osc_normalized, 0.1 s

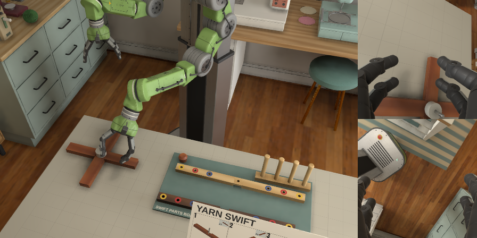R 336 -188 1065, 5 4 -100, 84 -54 2, 126, tips 18 -74 147, 18 74 147, -18 74 147, -18 -74 147. L 594 244 988, 63 10 -77, 57 -73 37, 54, tips 19 35 147, 18 -35 147, -18 -36 147, -18 36 147. Base. Camera 968 1012 1991, -47 -52 -71, -74 68 -1

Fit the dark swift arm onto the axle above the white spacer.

[0.000, 0.000, 0.000, 0.000, 0.000, 0.000, -1.00, 0.000, 0.000, 0.000, 0.000, 0.000, 0.000, 0.000, 0.000, 0.000, 0.000, 0.000, 0.000, -0.030, 0.157, -0.006, -0.045, -0.015, 0.122, 0.15, 0.000, 0.000, 0.000, 0.000, 0.000, 0.000, 0.000, 0.000, 0.000, 0.000, 0.000, 0.000, 0.000, 0.000, 0.000]
